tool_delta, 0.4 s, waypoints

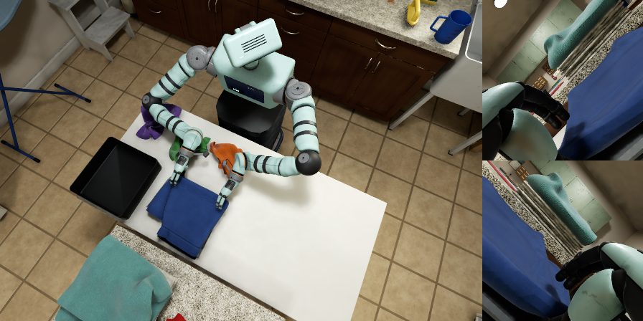R -265 1154 369, -25 83 -50, -37 -56 -74, 46, tips 13 10 104, 18 68 105, 3 69 105. L -71 1153 270, -25 83 -50, 37 56 74, 48, tips 13 -8 104, 18 -68 105, 3 -69 105. Base. Camera 2014, 1 93 37, 100 -1 0

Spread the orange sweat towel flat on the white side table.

R500491480505500500500t500500500i500500500m500499500 L501508480495500500498t500498501i500500500m500500500 B500500500
